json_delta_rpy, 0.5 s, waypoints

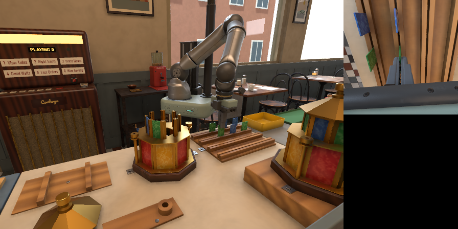R 320 337 69, -1 0 -100, 60 80 -1, 2. Base. Camera 1059 485 362, -84 -45 -32, -47 89 -2

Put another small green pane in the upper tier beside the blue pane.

{"arm": {"position": {"x": 23.6, "y": -17.7, "z": 106.8}, "rotation": {"roll": 0.5, "pitch": -0.3, "yaw": 2.0}, "grip": 0.00}}
